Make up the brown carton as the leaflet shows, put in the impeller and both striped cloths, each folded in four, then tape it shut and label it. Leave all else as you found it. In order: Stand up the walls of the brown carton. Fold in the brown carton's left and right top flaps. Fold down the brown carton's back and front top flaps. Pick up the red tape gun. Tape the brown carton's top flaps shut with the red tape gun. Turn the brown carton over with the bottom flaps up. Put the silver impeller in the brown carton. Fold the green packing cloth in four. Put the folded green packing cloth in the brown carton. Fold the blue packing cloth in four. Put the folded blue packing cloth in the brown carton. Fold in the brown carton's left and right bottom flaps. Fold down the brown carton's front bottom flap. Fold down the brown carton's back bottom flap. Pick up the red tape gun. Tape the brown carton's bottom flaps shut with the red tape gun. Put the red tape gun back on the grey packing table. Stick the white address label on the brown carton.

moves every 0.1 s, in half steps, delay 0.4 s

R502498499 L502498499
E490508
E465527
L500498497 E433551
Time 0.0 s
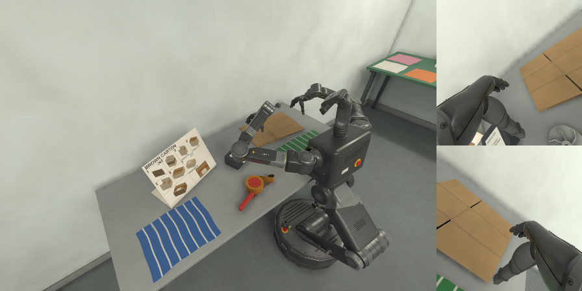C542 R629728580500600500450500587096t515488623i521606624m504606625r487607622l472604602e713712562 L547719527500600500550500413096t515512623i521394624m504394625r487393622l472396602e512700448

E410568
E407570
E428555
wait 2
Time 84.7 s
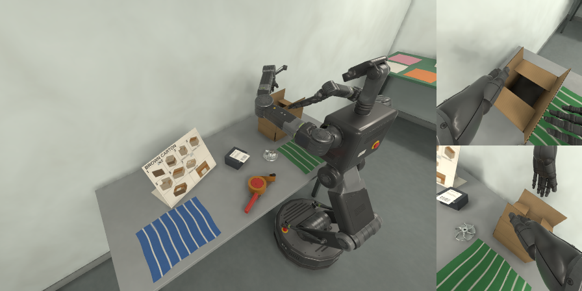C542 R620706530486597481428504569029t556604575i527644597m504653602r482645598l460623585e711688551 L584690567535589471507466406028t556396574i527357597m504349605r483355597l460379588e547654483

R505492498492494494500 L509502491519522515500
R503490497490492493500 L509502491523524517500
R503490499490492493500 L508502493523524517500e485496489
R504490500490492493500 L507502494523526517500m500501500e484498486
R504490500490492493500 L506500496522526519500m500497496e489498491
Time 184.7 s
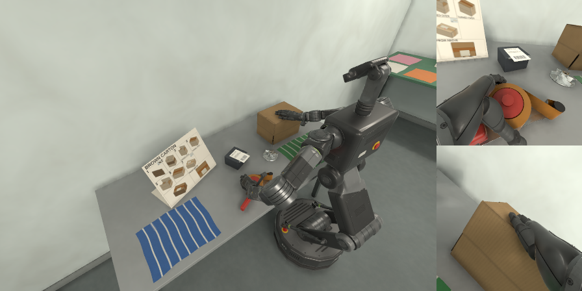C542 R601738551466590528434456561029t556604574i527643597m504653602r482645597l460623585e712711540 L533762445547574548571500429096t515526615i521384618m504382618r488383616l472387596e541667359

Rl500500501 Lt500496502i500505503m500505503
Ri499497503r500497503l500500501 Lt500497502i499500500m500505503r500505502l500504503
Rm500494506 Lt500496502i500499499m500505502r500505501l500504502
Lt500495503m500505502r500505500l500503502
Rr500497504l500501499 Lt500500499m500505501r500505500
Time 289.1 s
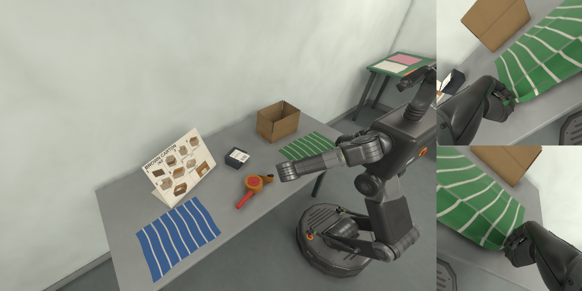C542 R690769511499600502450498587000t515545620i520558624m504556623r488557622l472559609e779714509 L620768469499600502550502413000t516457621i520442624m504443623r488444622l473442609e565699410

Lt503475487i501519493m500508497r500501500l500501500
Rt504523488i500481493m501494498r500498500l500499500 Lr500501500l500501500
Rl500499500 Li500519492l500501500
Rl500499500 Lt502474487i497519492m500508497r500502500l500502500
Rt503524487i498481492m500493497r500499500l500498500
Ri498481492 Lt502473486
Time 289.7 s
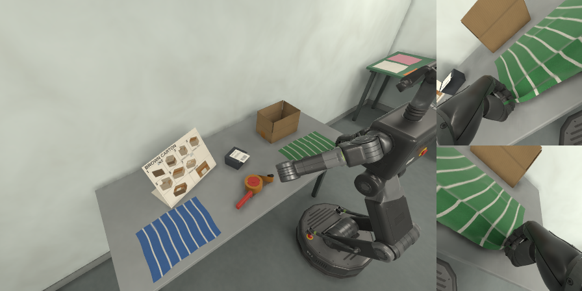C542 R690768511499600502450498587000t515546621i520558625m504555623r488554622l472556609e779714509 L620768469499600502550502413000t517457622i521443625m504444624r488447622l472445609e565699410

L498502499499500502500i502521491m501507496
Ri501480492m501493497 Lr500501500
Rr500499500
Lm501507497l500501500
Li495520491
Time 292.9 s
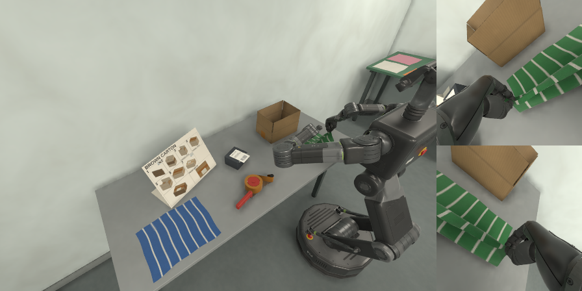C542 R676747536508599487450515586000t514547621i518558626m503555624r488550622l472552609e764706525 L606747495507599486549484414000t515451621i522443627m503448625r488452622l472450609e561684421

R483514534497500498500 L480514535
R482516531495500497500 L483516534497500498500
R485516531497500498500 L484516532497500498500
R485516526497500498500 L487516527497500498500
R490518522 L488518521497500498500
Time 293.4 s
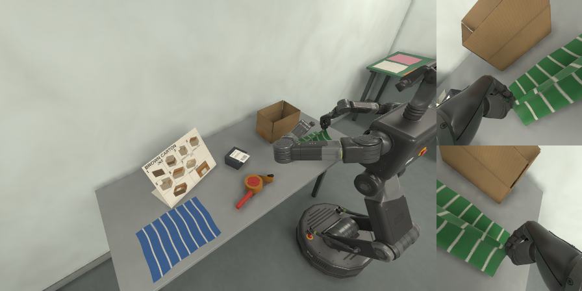C542 R671749546510598483451520585000t514547621i518558626m503555624r488550622l472552609e758706527 L600749504510598482549480415000t515451621i522443627m503448625r488452622l472450609e562682427

R490518517497500498500e484498505 L490518517
R491516516 L489516515498500499500
R496510511 L495510509498500499500
L498504503
R501498498500500500500
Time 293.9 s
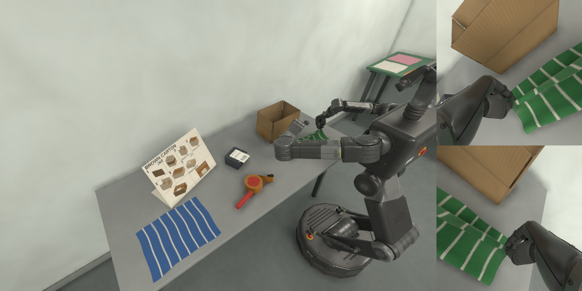C542 R668754552512597479451524584000t514547621i518558626m503555624r488550622l472552609e753707528 L597754511512597479548476416000t515451621i522443627m503448625r488452622l472450609e565684432

hold
hold
hold
hold
L502498497
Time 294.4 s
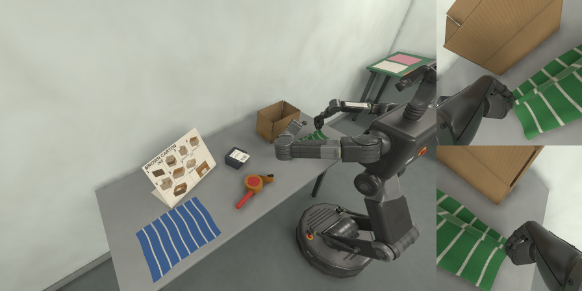C542 R667756554513597478451525584000t514547621i518558626m503555624r488550622l472552609e751706528 L596756513512597478548475416000t515451621i522443627m503448625r488452622l472450609e566685434

hold
R502496497
hold
R501498498
hold
R499502502497500498500 L500502500497500498500
R497508505493500496500 L497508505493500496500
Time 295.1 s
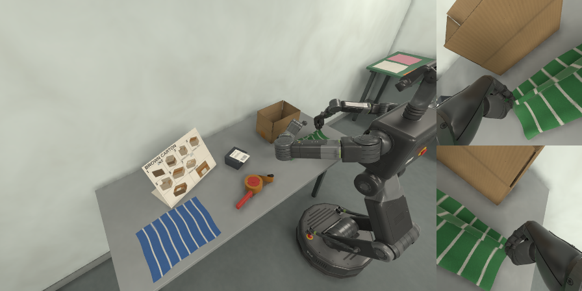C542 R667756554513597478451525584000t514547621i518558626m503555624r488550622l472552609e751706528 L596756513512597478548475416000t515451621i522443627m503448625r488452622l472450609e566685433

R494512510490500494500 L494512510490500494500
R493514512488500493500 L493514512488500493500
R493516512488500493500 L493514512488500493500
R493516512488500493500 L493516512488500493500
R493516512488500493500 L494516510488500493500
R494518510486500492500 L495518509486500492500
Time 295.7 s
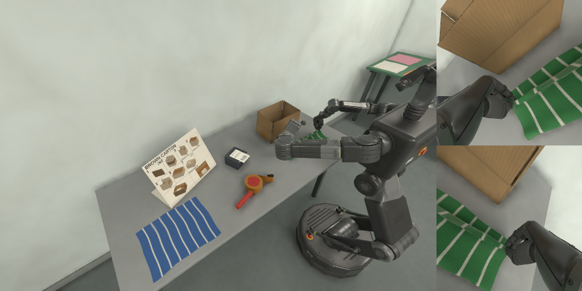C542 R666757555515596474452530583000t514547621i518558626m503555624r488550622l472552609e748706529 L595758514514596474547470417000t515451621i522443627m503448625r488452622l472450609e567686435

R495520509486500492500 L495520509486500492500
R494522510486500492500 L495520509486500492500e519504531
R496516507488500493500 L496516507488500493500
R498508503
hold
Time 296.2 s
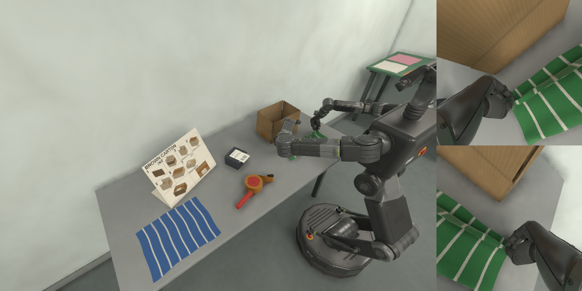C542 R665762558520591464454542579000t514547621i518558626m503555624r488550622l472552609e741706530 L594762516520591464545458421000t515451621i522443627m503448625r488452622l472450609e570688441

hold
hold
hold
hold
R501498498502500501500t505524487m501492496 L500496500502500501500t505478488i497523490
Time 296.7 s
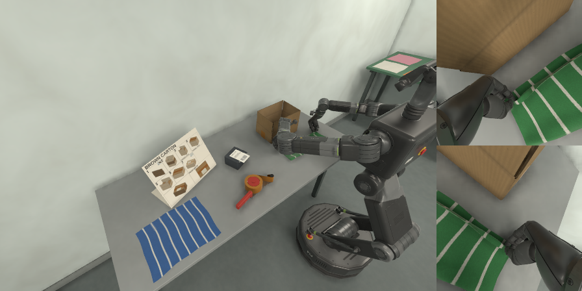C542 R664765559525587456456550575000t514547621i518558626m503555624r488550622l472552609e735706530 L593765518525587456543450425000t515450620i522443627m503448625r488452622l472450609e573688446

R501496498503500502500t503515493i502484494m501495498r500502500l500502500 L501496498503500502500t503486493i498517493m502505497r500498500l500498500
R503496499505500503500t501498500i502495498m501502500r500507500l500506500 L501494498505500503500t501504501i498505497m501496499r500490501l500493500
R500494500505500503500t500490503i502499500m501503501r500507500l501506500 L501496498505500503500t500511503i498502498m501496500r500493500l500492500
R500496500505500503500t499483503i500505499m500509500r500507499l500510500 L500496500505500503500t500519504i498496498m500491500r500493499l500490500
R498494499507500504500t500487503i500503500m500504501r500504500l500505500 L500496500507500504500i498500499m500495501r500496499l500495500
R500496500507500504500t500490501i500507500m500507500r500508500l500508500 L500496500507500504500t500514502i499493500m500492500r500491500l500492500
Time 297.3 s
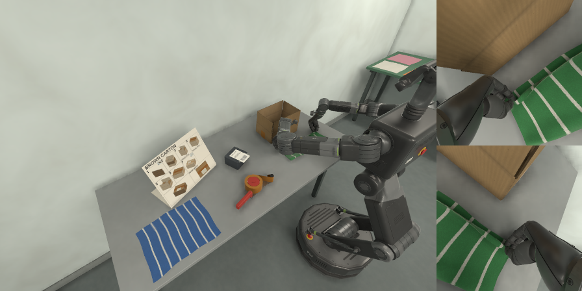C542 R664765559524587458456549575000t515547621i519558626m503555625r488550622l472553609e736706530 L593765518524587457543451424000t515451621i523443627m503448625r488452622l472450609e573688445

R501496498505500503500t500498500i500502500m500501500r500505500l500503500 L501494498505500503500t500504500i500497500m500497500r500494500l501496500
R501496498505500503500t500495500i500507500m500506500r500508500l500507500 L500494500505500503500t500505500i500493500m500493500r500491500l500492500
R502496501505500503500t500495500i500506500m500506500r500507500l500506500 L500494500505500503500t500504499i500493500m500494500r500493500l500493500
R502496501 Lt500504500l500494500
Rr500502500 L501498498
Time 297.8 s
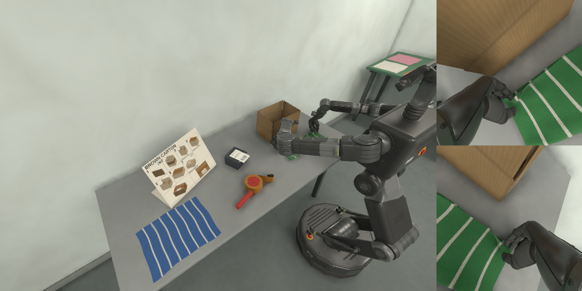C542 R663765560522590462455544578017t515530625i521562625m504562625r488561622l472564609e738707530 L593765518521590462545456422015t515470625i521439625m504439625r487440621l472438609e571688444

hold
hold
hold
R497488501510500506500t500499500i500501500m500501500r500501500l500501500 L498488503510500506500t500501500i500499500m500499500r500499500l500499500
R494478506521500512500t500498500i500502500m500502500r500502500l500502500 L496480507521500512500t500502500i500498500m500497500r500497500l500497500
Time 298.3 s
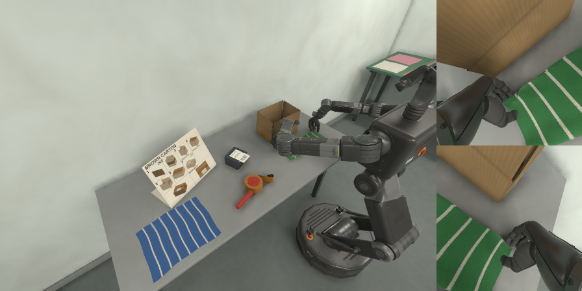C542 R663764560520591465454540579030t515525625i521569625m504569625r488570622l472572609e739707530 L592764518520591465545459421030t515476624i521431625m504431625r487430621l472428609e571688443

R495470509526500515500t500497500i500502500m500502500l500503500 L493472508528500516500
R497472510526498515500t500498500l500502500 L494472506526500515500t500503500i500498500m500498500r500498500l500498500
R501474503520488514500t500498500i500502500m500502500r500502500l500502500 L492472498523504513500i500498500m500499500r500498500l500498500
R505478496513478510500 L493472489518508508500t500503500i500498500m500498500r500498500l500498500
R508478491509470508500t500497500i500502500m500502500r500503500l500502500e536484505 L489470482515510506500i500498500r500498500l500498500
R509478489508468507500t500498500 L489468480513510505500t500503500i500498500m500497500r500498500l500498500e481484464
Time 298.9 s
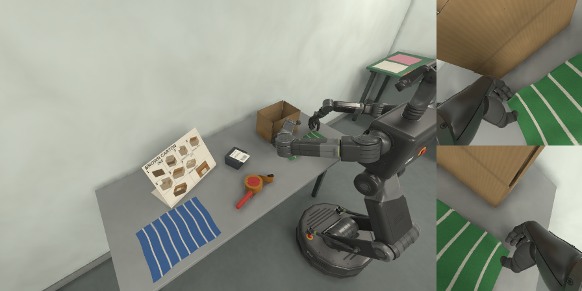C542 R662761562515596475452529583033t515523625i521571625m504571625r488572622l472574609e743707529 L591762520514596475548471417034t515477624i521429625m504428625r487428621l472426609e569687440

R511478488508468507500t500497500i500502500m500502500r500502500l500503500 L487468479512510507500i500498500e481480461
R510478490507468508500l500502500 L490468478514510508500t500502500i500498500m500498500r500498500l500498500
R510480490507468508500t500497500i500503500m500503500r500502500l500502500 L490470478515510506500i500498500r500498500l500498500
R510480490507468508500 L490470478513510505500
R510488487504466505500 L484478472510508503500
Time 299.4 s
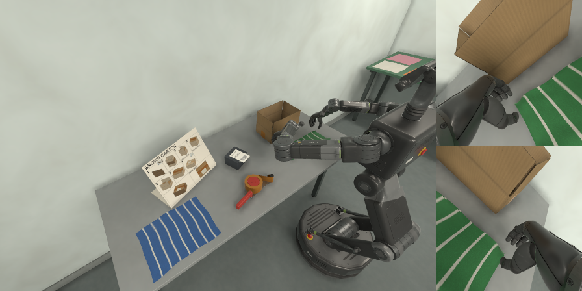C542 R663756562509599489436515575039t515520625i521574625m504574625r488575622l472576609e751705529 L589755519505599489544488411040t515481624i521426625m504426625r487425622l472423609e564685431

R508498486502464504500 L479484468505508503500
R508506486500462504500 L475488463503508502500
R508508486500462504500 L475486463502508501500
R510508487500464504500 L476486461503506499500
R510506487500464504500 L475486463503506499500
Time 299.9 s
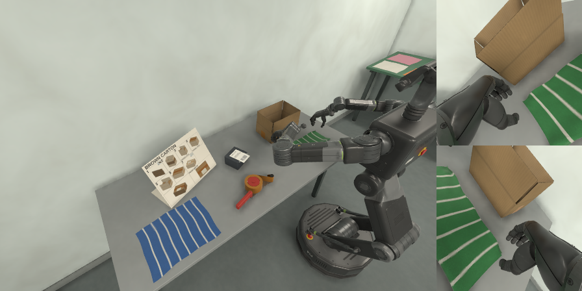C542 R665752560505600496417507555045t514517625i521577625m504577625r488577622l472579609e759702529 L585748514500600500537500407044t515482624i521423625m504424625r487423621l472421609e561681421

R511508485500462504500 L476486461502506501500
R511506485500462504500 L475486463502506501500
R511508485501462503500 L476486461503508502500
R508506486501464503500 L476488461504508500500
R508508486501464503500 L476488461503506499500
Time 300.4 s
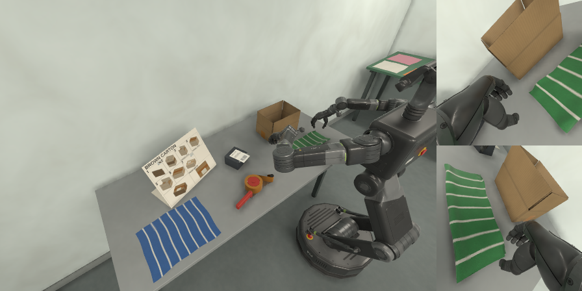C542 R667754557503600498404504527045t514517625i521577625m504577625r488577622l472579609e763700528 L579746505499600503531503405044t515482624i521423625m504424625r487423621l472421609e559678409

R508506486500462504500 L475486463502506501500
R510506487500462504500 L475486463502506501500
R510506487500462504500 L475486463502508501500
R510508487501464503500 L476488461503508499500
R510506487501462503500 L478486462503508499500
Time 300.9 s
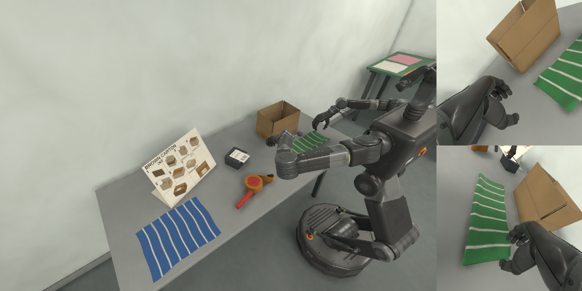C542 R669756553501600499400501496045t514517625i521577625m504577625r488577622l472579609e763700528 L573743496499600505526506404044t515482624i521423625m504424625r487423621l472421609e558675397

R510506487500462504500 L476488461503506502500
R509506489500464504500 L478488467503506502500
R505504491499476502500 L486492476
hold
L501496498
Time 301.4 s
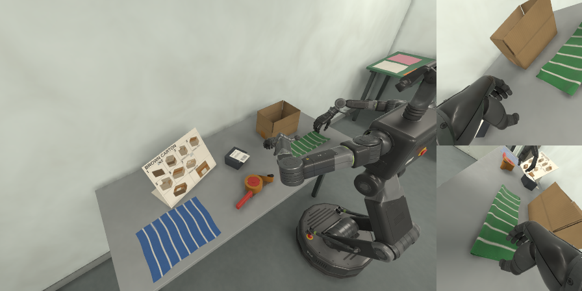C542 R671758550498600499406498465045t514517625i521577625m504577625r488577622l472579609e761702528 L567740487499600507520508402044t515482624i521423625m504424625r487423621l472421609e560672385

R504500500
hold
hold
hold
R503500499
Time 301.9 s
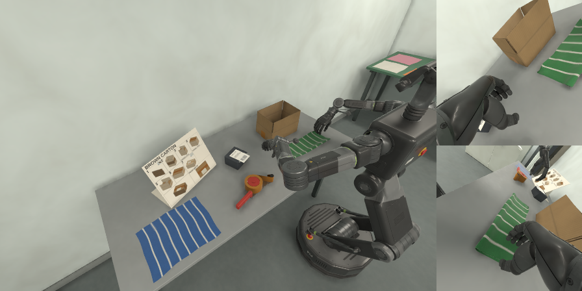C542 R671759549497600498414496450045t514517625i521577625m504577625r488577622l472579609e759703528 L563739483498600509517509402044t515482624i521423625m504424625r487423621l472421609e561670380

hold
hold
R502498501
hold
L503498499
R503502499
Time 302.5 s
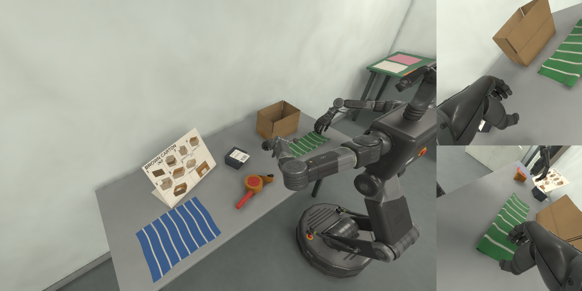C542 R672760549497600498414496450045t514517625i521577625m504577625r488577622l472579609e759703528 L563738483498600509517509402044t515482624i521423625m504424625r487423621l472421609e561670380

R503510499
R502518501
R500520500e496502500
R500520500 L502498501
R502518501
R502516501
R503512499
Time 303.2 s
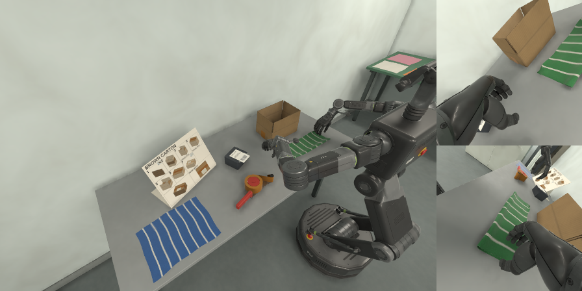C542 R672762549497600498414496450045t514517625i521577625m504577625r488577622l472579609e759704528 L564738483498600509517509402044t515482624i521423625m504424625r487423621l472421609e561670380

R501510498
R501510498
R500510500
R502510501
hold
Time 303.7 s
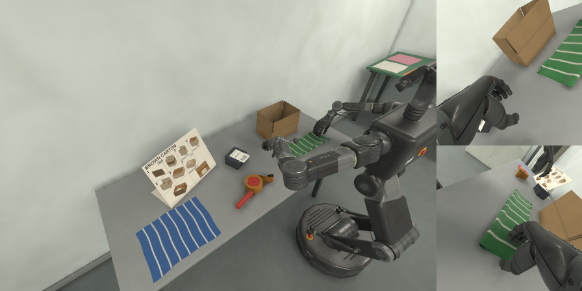C542 R672766549497600498414496450045t514517625i521577625m504577625r488577622l472579609e758705528 L564738483498600509517509402044t515482624i521423625m504424625r487423621l472421609e561670380

R503504499
hold
hold
R501504498t501504500i500498500m500499500r500499500l500499500
Rt501510499i500496500m500498500r500497500l500497500
R499502497t502520496i500490499m500495499
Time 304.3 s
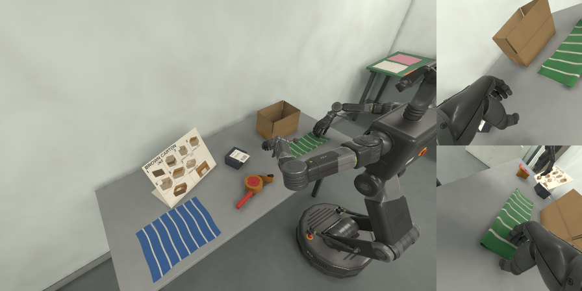C542 R672768549497600498414496450045t515516625i521577625m504577625r488577622l472579609e757705527 L564738483498600509517509402044t515482624i521423625m504424625r487423621l472421609e561670380

R498502496t502523495i500490498m500494499r500496500l501497500
R498500496t502524493i499487497m500491498r500493500l501494500
R499500497t500509498i499493499m500494499r500493500l500493500
R499498497t499498501i500498500r500493500l500493500
R497498498t499493503m500499501r500495500l500495500
R497498498t499492503i500503501r500498500l500498500
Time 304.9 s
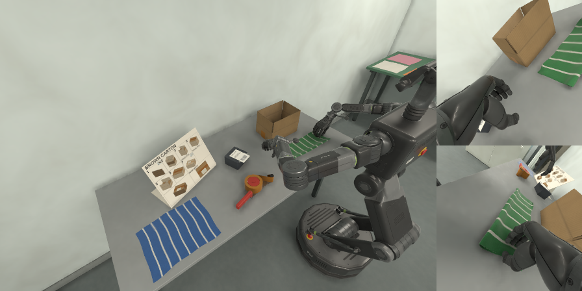C542 R671768549497600498414496450017t517537621i521567624m504571624r488573622l472575609e757706527 L564738483498600509517509402044t515482624i521423625m504424625r487423621l472421609e561670380

Rt499488504i500504502r500502500l500502500
R499498497t499494502m500501501r500498500l500498500
R498500496t500502500i500499500m500500501l500497500
Rm500499500r500496500l500496500
Rt500502500i500499500
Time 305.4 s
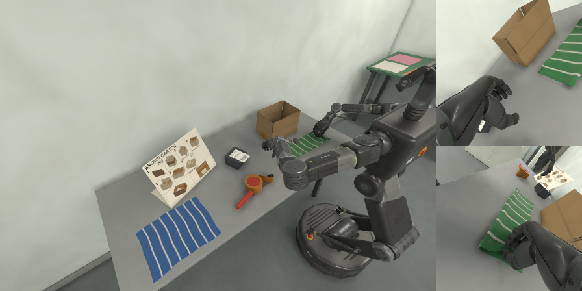C542 R670768548497600498414496450013t516536622i521563624m504566624r488565622l472567609e756706527 L564738483498600509517509402044t515482624i521423625m504424625r487423621l472421609e561670380

Rt500499501
Rt500497501m500501500l500499500
Rr500499500
R502498501t500497501i500501500r499500500
R502494501t500494501i500502500r500503500l500503500
R502492501t500490501i500505500m500504500r500508500l500508500
R501488498t500490501i500506501m500504501r500509500l500509500
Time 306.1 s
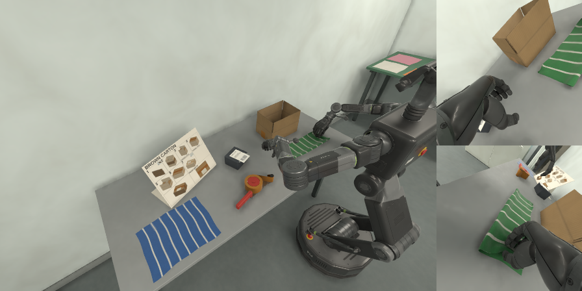C542 R670768548497600498414496450014t515535623i521564625m504566625r488561622l472563609e756706527 L564738483498600509517509402044t515482624i521423625m504424625r487423621l472421609e561670380

R501490498
R501492498t500494500i500505500m500504500r500506500l500506500
R500496500499500502500
R498496499t500494500i500505500m500506500r500505500l500506500
R498496499499500502500t500497500i500503500m500503500r500502500l500503500
R499496497499500502500t500494500i500506500m500506500r500506500l500505500
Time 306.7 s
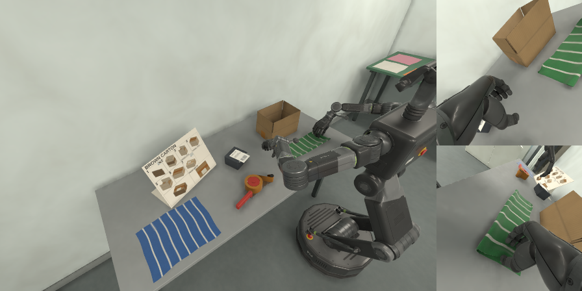C542 R670767548497600498414496450030t515524625i521570626m504570625r487570622l472572609e757705528 L564738483498600509517509402044t515482624i521423625m504424625r487423621l472421609e561670380

Rt500496500i500504500m500504500r500504500
R501496498499500502500t500494500i500506500m500506500r500506500l501506500
Rr500504500
R500498500t500497500
R502502501
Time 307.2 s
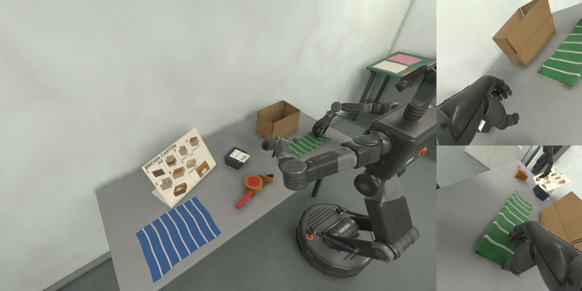C542 R669766548496600497414495450044t515518624i521576625m504576625r487576622l472579609e756705528 L564738483498600509517509402044t515482624i521423625m504424625r487423621l472421609e561670380

R503504499
R503506499
R501506498
R500506500
R500504500
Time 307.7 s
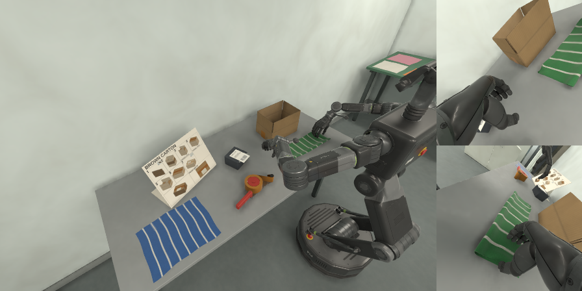C542 R669766547495600497414494450055t515512624i521582625m504582625r487583622l473585609e756706528 L564738483498600509517509402044t515482624i521423625m504424625r487423621l472421609e561670380

R500504500
R501506498
R503506499
hold
R503506499499500502500
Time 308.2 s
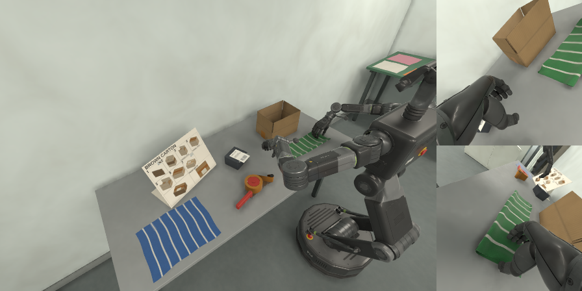C542 R669768547495600497414494450055t515512624i521582625m504582625r487583622l473585609e756706527 L564738483498600509517509402044t515482624i521423625m504424625r487423621l472421609e561670380

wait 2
R503506499500500500500
R503506499501500498500
R503508499502500497500
Rt500501500r500498500l500498500
R501506498t500506500i500497500m500499500r500494500l500494500
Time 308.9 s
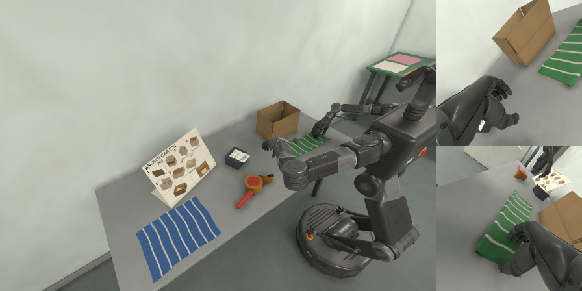C542 R669768547495600497414494450056t515511624i521582625m504582625r487583622l473585609e756707527 L564738483498600509517509402044t515482624i521423625m504424625r487423621l472421609e561670380

R499506497t500514499i500493500m500496500
Rt501528495i500487498m500493499
R498506495t503537490i500482497m500489498r500497500l500497500
R498504495t502525492i500486497m500490498r500494500l500494500
R499502497t501508498i500492499m500493500r500493500l500493500
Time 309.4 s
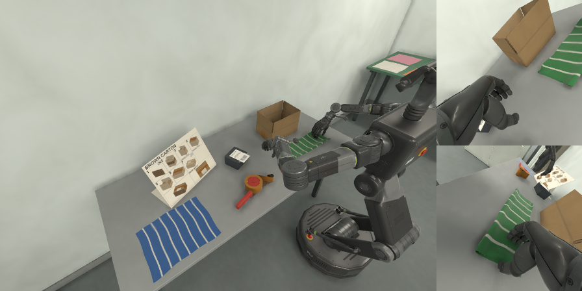C542 R669768548497600499413497450055t515512624i521582625m504582625r487580622l473582610e756706527 L564738483498600509517509402044t515482624i521423625m504424625r487423621l472421609e561670380

R499502497t499494503i500500501m500499500r500496500l500497500
R499500497t498484506i500505502m500502502r500501500l500501500
R499502497499500502500t498477506i500510502m500505502r500504500l500503500
R499502497t499483504i500509502m500502502r500501500l500501500
R499504497t499487502i501507501m500502501
